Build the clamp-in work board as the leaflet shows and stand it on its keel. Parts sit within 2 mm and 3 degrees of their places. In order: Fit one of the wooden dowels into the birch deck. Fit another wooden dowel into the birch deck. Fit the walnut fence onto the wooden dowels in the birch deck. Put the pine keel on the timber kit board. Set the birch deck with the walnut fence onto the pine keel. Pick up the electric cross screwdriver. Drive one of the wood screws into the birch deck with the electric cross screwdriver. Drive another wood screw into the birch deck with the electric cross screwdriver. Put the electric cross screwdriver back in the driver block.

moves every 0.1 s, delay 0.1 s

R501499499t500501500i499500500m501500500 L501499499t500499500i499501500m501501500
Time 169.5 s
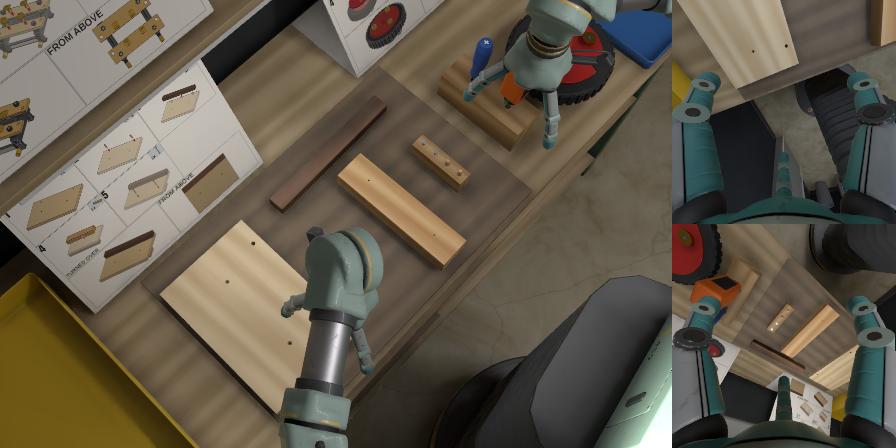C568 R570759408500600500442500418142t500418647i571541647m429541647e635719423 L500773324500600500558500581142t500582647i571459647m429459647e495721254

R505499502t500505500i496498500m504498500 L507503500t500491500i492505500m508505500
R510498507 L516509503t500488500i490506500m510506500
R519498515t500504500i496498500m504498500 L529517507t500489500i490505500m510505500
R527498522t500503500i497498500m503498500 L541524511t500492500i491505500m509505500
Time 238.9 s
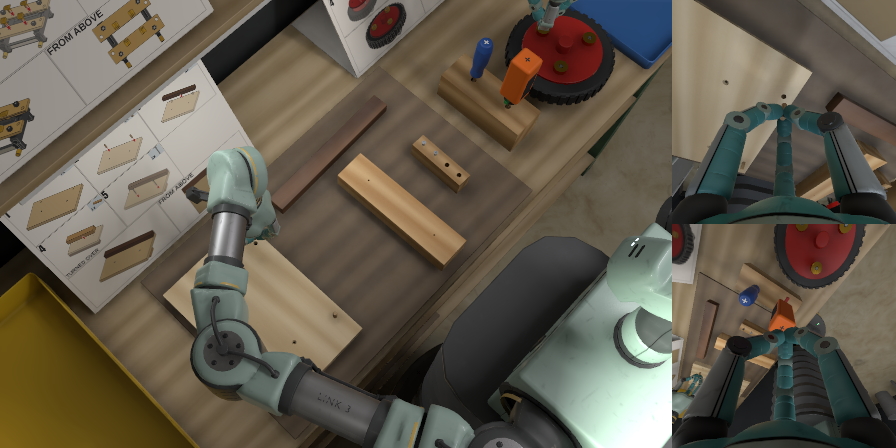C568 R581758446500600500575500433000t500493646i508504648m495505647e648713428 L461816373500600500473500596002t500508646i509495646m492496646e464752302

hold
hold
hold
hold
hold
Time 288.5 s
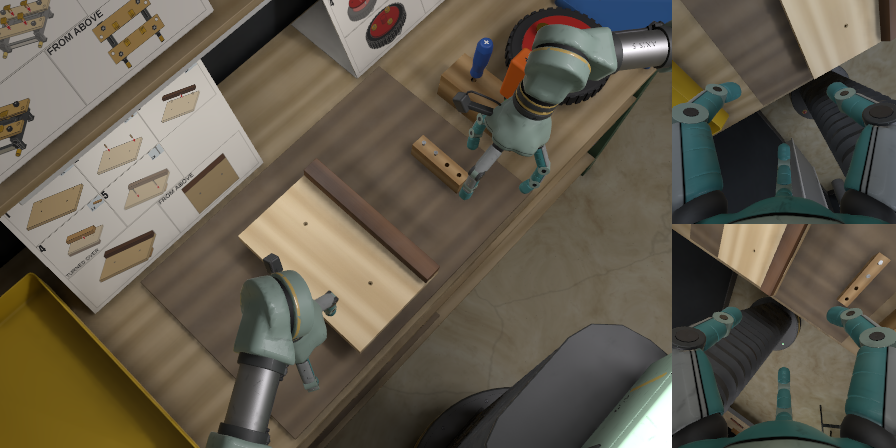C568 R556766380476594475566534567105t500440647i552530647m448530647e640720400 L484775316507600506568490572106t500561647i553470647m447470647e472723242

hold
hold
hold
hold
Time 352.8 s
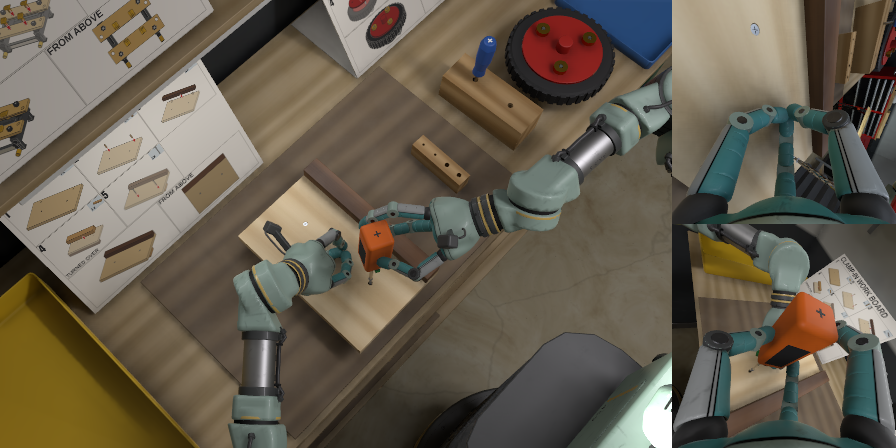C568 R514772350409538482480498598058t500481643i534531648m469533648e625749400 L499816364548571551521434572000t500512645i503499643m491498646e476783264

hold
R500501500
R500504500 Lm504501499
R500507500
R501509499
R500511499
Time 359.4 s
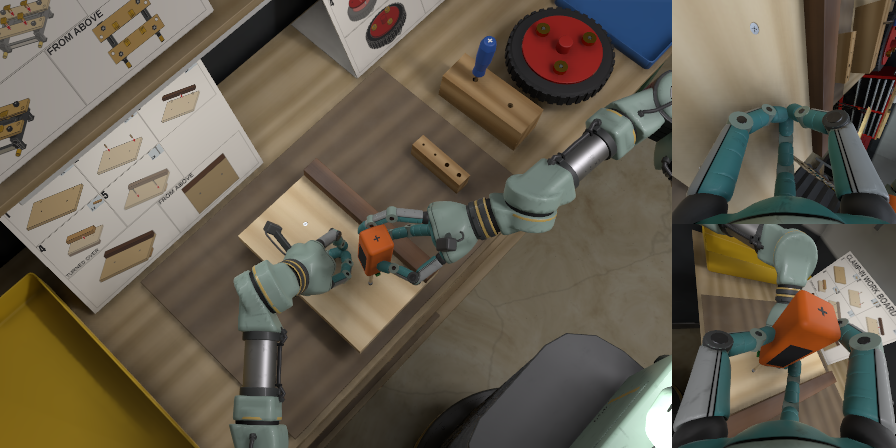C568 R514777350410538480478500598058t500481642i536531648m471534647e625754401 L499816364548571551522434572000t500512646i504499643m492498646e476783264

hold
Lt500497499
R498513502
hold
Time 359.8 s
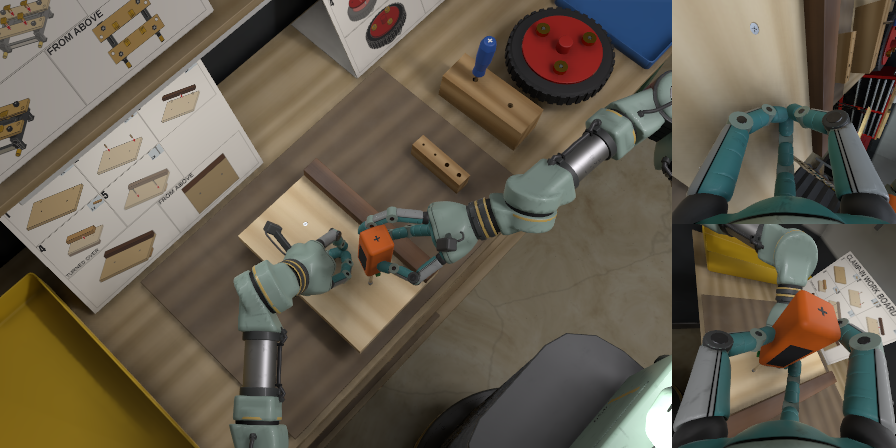C568 R514777350410538480478500598058t500481642i536530648m471534647e625754401 L499816364548571551522434572000t500511646i504499643m492498646e476783264

Lt500498499m503501498
hold
hold
Lm503501499
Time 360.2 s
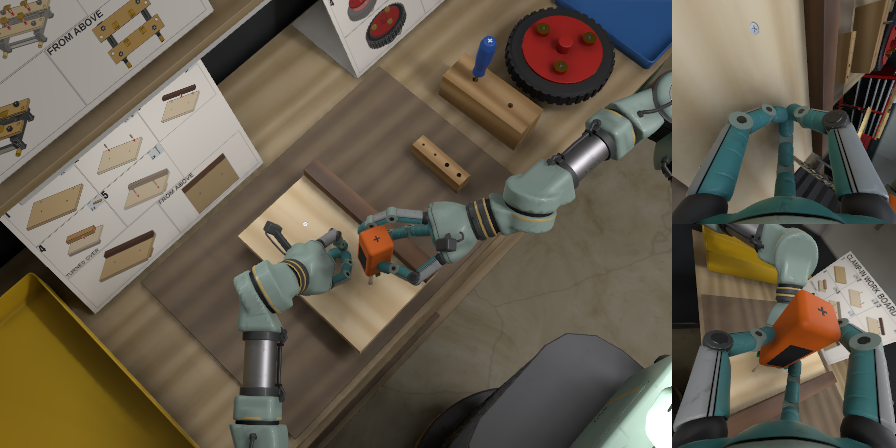C568 R514778350410538480478500598058t500481642i536531648m471535647e625754401 L499816364548571551522434572000t500511646i504499643m491498646e476783264

hold
hold
R499513502
hold
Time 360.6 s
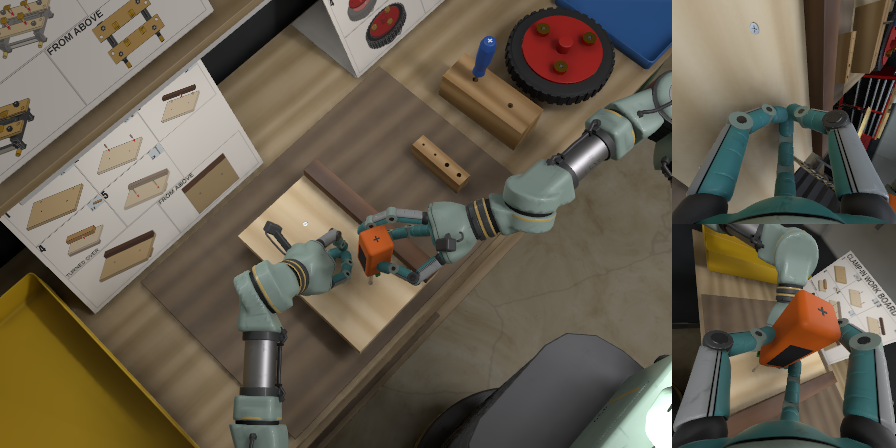C568 R514778350410538480478500598058t500481642i536531648m471535647e625754401 L499816364548571551522434572000t500511646i504499643m491498646e476783264

hold
Li501496501
hold
hold
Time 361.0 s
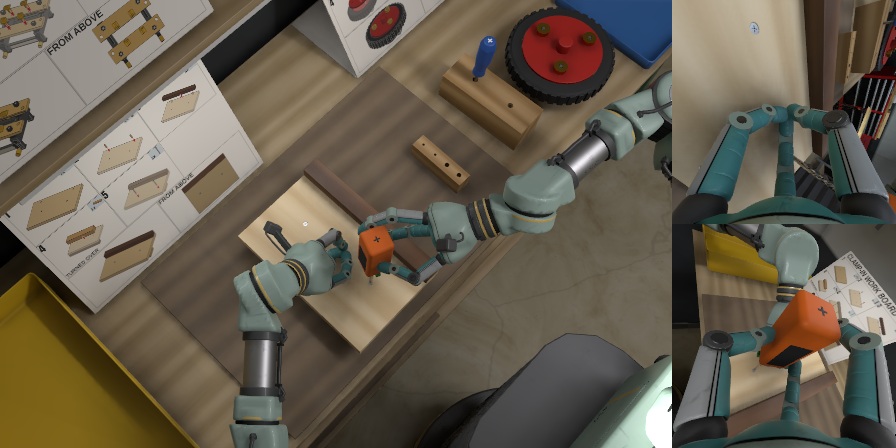C568 R514778350410538480478500598058t500481642i537530648m472535647e625754401 L499816364548571551522434572000t500511646i504499643m491498646e476783264

hold
hold
R498513502 Lm504501498
hold
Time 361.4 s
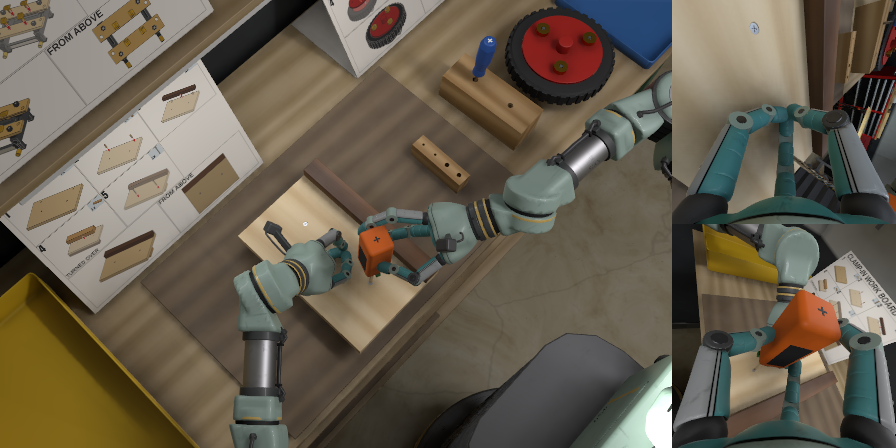C568 R514778350410538480478500598058t500481642i537530648m472535647e625754401 L499816364548571551522434572000t500511646i504499643m491498646e476783264

hold
hold
hold
hold
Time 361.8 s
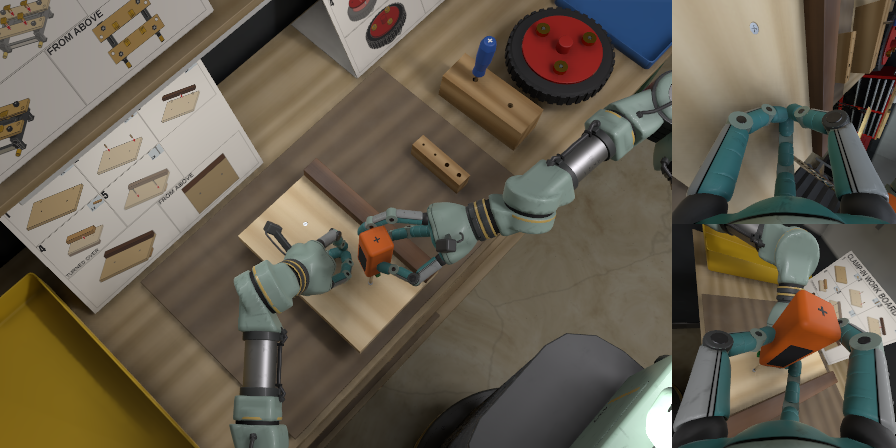C568 R514778350410538480478500598058t500481642i537530648m472535647e625755401 L499816364548571551522434572000t500511646i504499643m492499646e476783264

hold
R499513503
hold
hold
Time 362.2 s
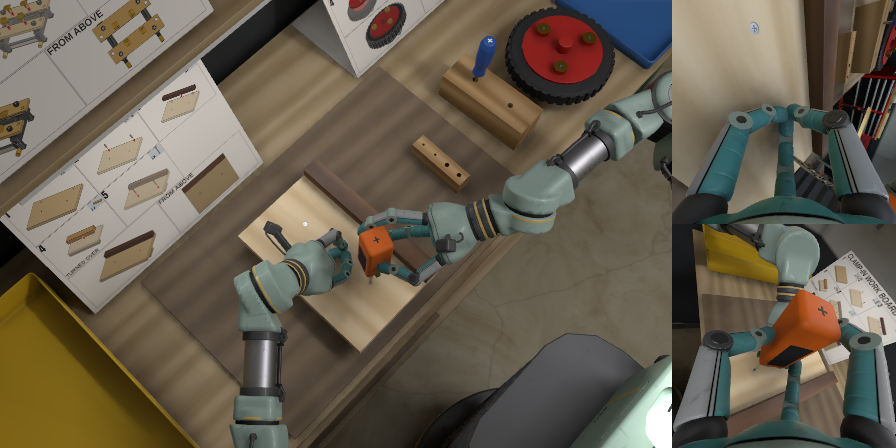C568 R514778350410538480478500598058t500481642i537531648m472535647e625755401 L499816364548571551522434572000t500511646i504499643m492499646e476783264

hold
hold
hold
hold
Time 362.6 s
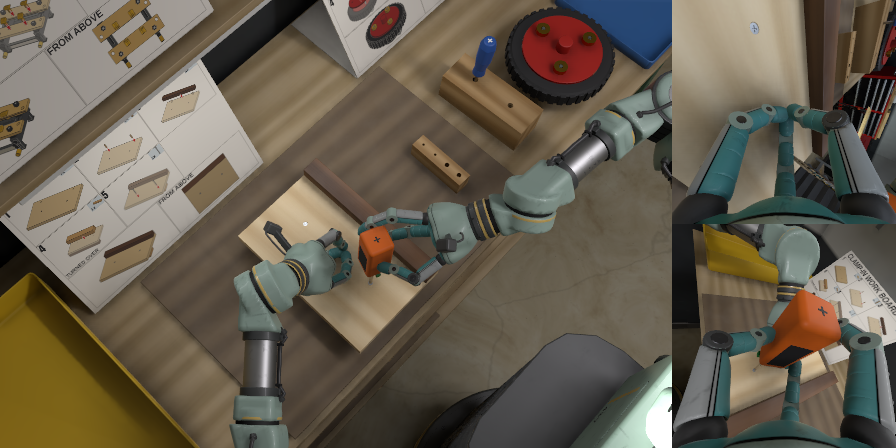C568 R514778350410538479478500597058t500481642i537531648m472535647e625755401 L499816364548571551522434572000t500511646i504499643m492499646e476783264

R498513502
hold
hold
hold
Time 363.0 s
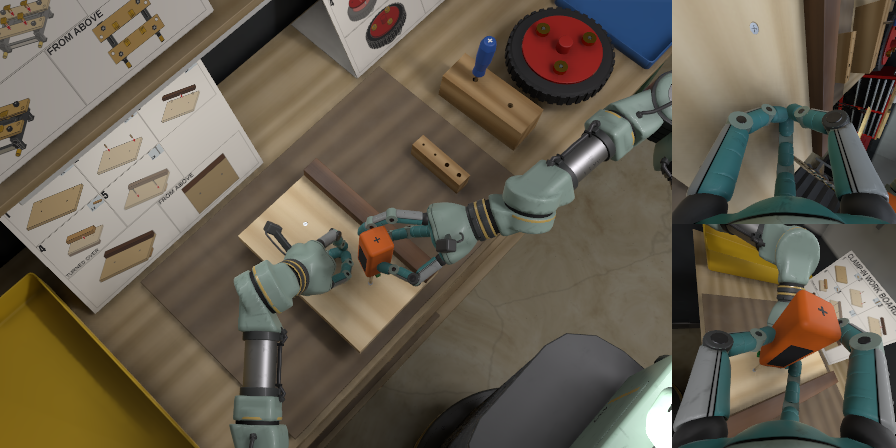C568 R514779350410538479478500597058t500481642i537531648m472535647e625755401 L499816364548571551522434572000t500511646i504499643m492499646e476783264

hold
hold
hold
R498513503
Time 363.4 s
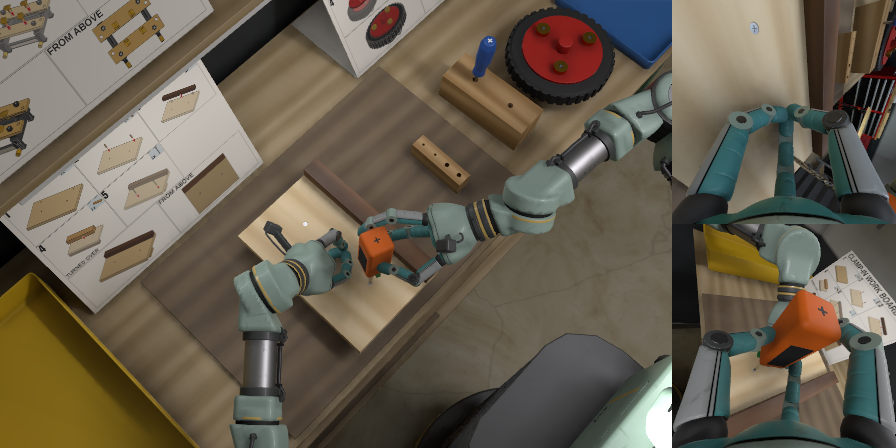C568 R514779350410538479478500597058t500482642i537530648m472535647e625755401 L499816364548571551522434572000t500511646i504499643m492499646e476783264

R498513503500503498500
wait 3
R499508502
R500503502501503499500
R500499501
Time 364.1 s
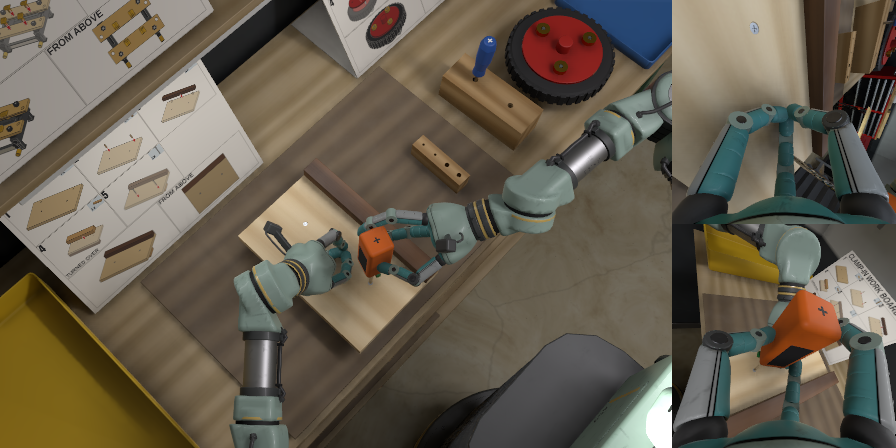C568 R514779350410538479477500597058t500482642i537530648m472535647e625755401 L499816364548571551522434572000t500511646i504500643m492499646e476783264

R500494501502503500500
R500489500
R501485500
R501486499
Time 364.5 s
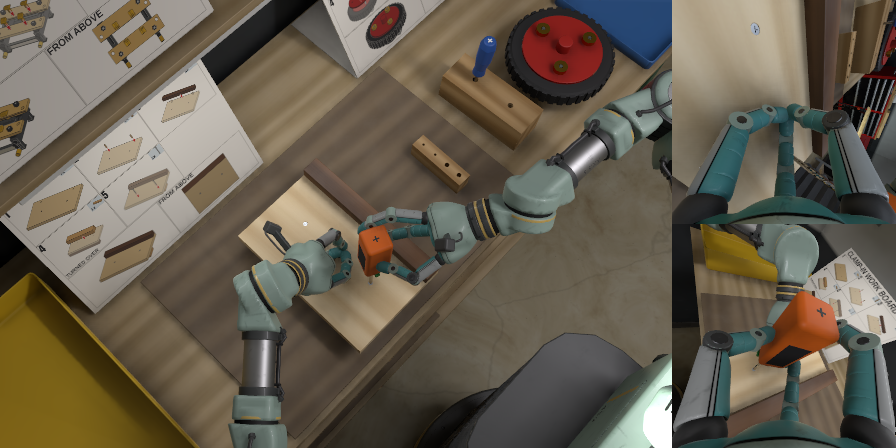C568 R514778350410539481479500598058t500481643i534531648m470534647e625754401 L499816364549571551521434572000t500512646i504500642m491499646e476783264

Lt500498499
hold
R501497499
R501498499500500501500
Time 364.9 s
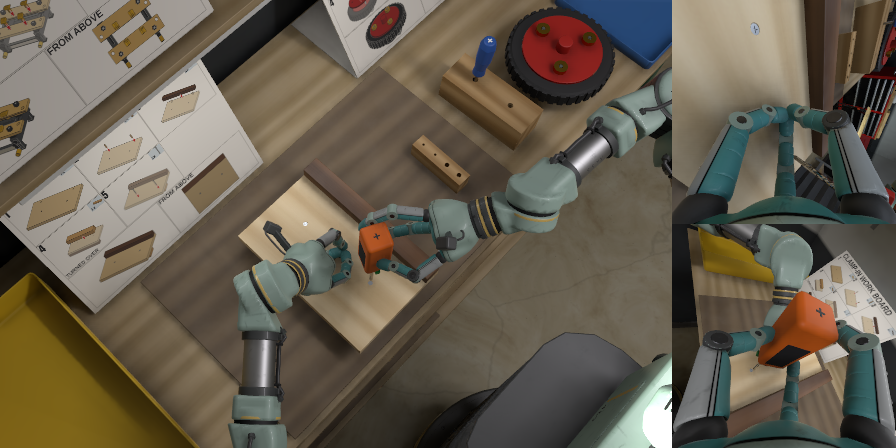C568 R514775350409539482480499598057t500481643i534530648m470533647e625751401 L499816364549571551521434572000t500512646i504500643m491499646e476783264

hold
Lm503500499
hold
hold
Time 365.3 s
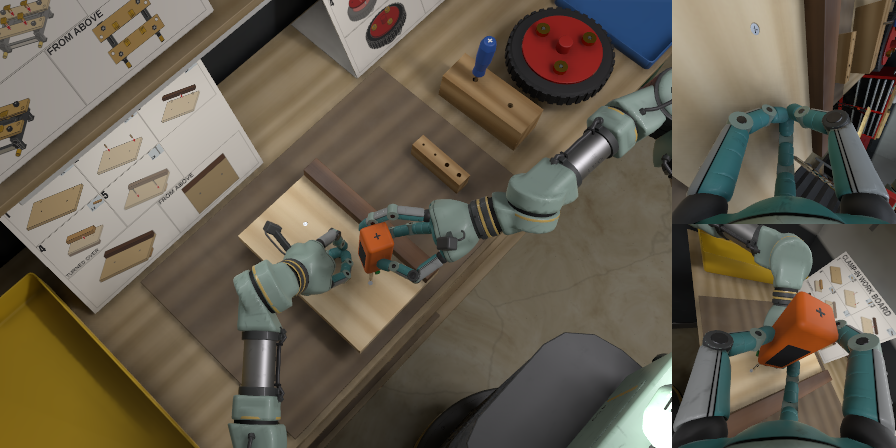C568 R514774350409538482480499598057t500481643i534530648m470533647e625752401 L499816364549571551521434572000t500512646i504500643m491498646e476783264

hold
hold
hold
hold
hold
hold
hold
hold
hold
hold
hold
hold
hold
hold
hold
hold
Lt500499499
hold
hold
Lt500498499
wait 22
Lt500497499
Lm503501498
Li502496502
hold
Lt500498499
hold
hold
Lm503500499
hold
hold
hold
hold
hold
hold
hold
hold
hold
hold
Lt500498499
hold
hold
hold
hold
hold
hold
hold
hold
hold
hold
hold
hold
hold
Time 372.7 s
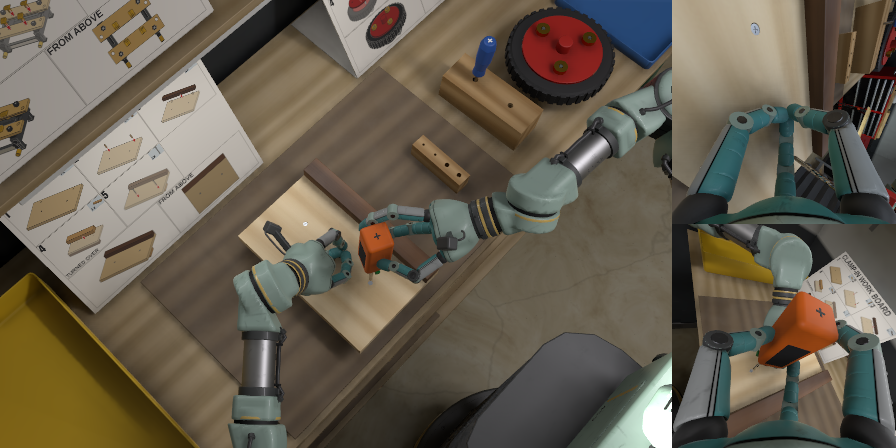C568 R514775350409538482480498598057t500481643i534530648m470533647e625752401 L499816364549571551521434572001t500512645i503500643m491498646e476783264

hold
hold
Lt500499499
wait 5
R500496500 L501502499
R500486500 L499495497t500501500i505494502m500499499
R501474501 L497487495t500511501i515488504m491493501
R506465505500502500500 L495479493t500521501i525482504m482488501
R513463513500505500500e519472495 L494472491t500520501i524484503m481488501
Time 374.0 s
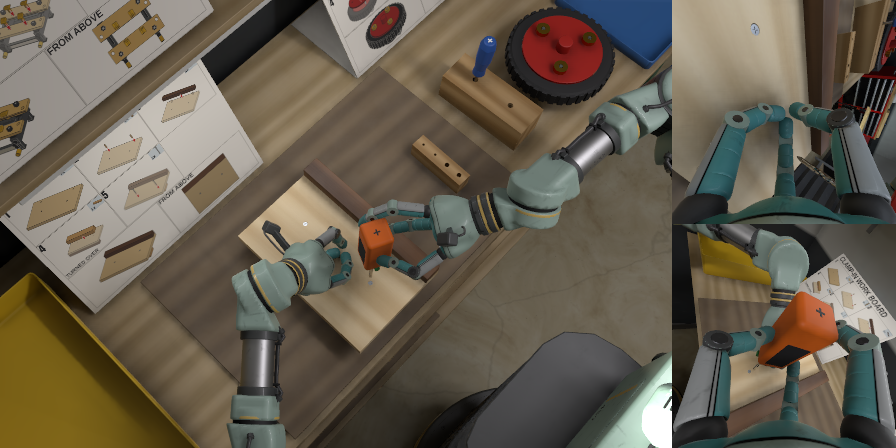C568 R514771351409538482480499598057t500481643i534530648m470533647e625750401 L498814363549571551521434572014t500519646i510494644m487495646e476782264

R525472527500510500500 L491469488t500511500i518488501m488492500
R535483540500515500500 L488469485t500503500i507496500m495496500
R542493549500518500500 L482469480t500499500i501500500
R544496554500519500500 L478471476i498502500m500499500
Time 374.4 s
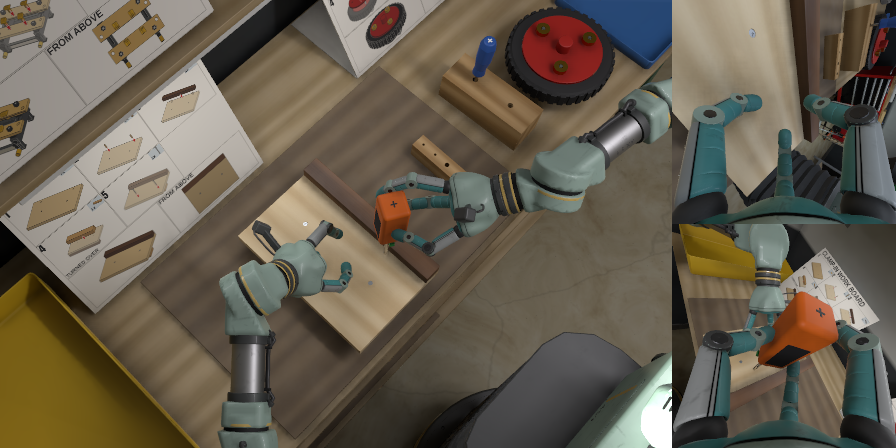C568 R521763360408538492491499600057t500481643i534530648m470533647e634743400 L495805360549571551521434572052t500534646i531481646m472485646e474777261

R544498555500520500500 L477473475t500498500i497502500m501500500
R544498555500520500500e551508495 L480478477i498502500
R544498554500520500500 L487485484i498502500
R545498555500520500500 L493491491t500499500
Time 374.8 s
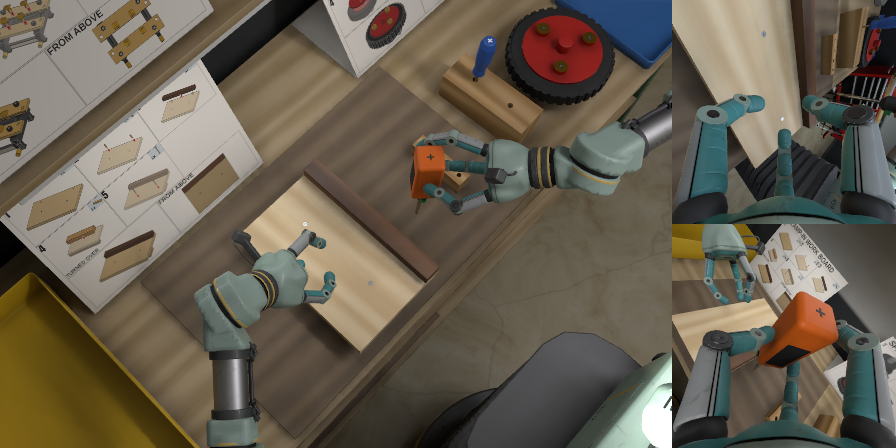C568 R535762378408538512512499599057t500481643i534530648m470533647e651746399 L488798353549571551521434572048t500532646i528483646m473485646e472772256

R545499555500520500500
R545498556500520500500 Lt500499500m501500500
R544498555500520500500 Lt500499500i499501500
R544498555500520500500
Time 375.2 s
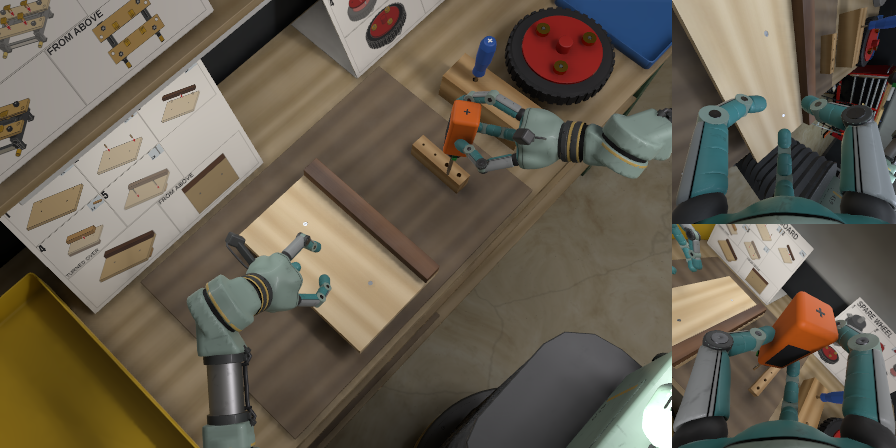C568 R549763397413538531533499594057t500481643i534530648m470533647e666750397 L487797352549571551521434572046t500531646i527484646m473485646e472771254

R544498555500520500500e529511489 L501499498
R544498555500520500500e527509489
R543498554500519500500
R541498552500517500500
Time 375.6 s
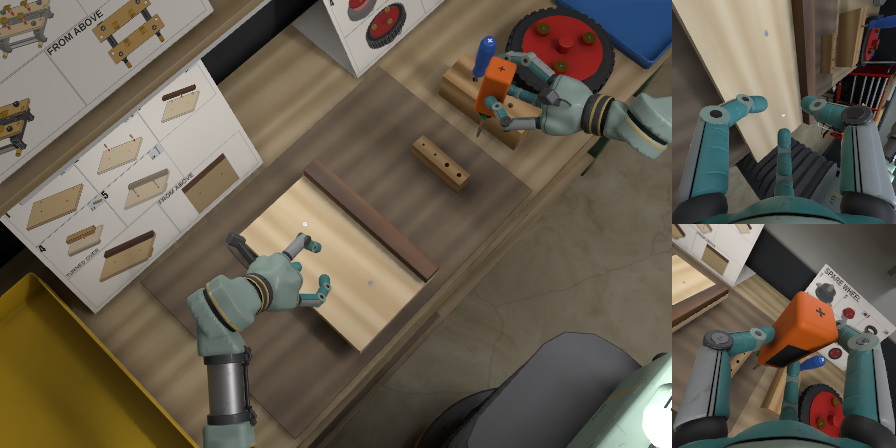C568 R563763415422538549553500585057t500481643i534530648m470533647e677754393 L487797352549571551521434572045t500530646i526485646m474485646e472771254

R538498547500513500500
R534499542
R529503534
R523508528501502500500
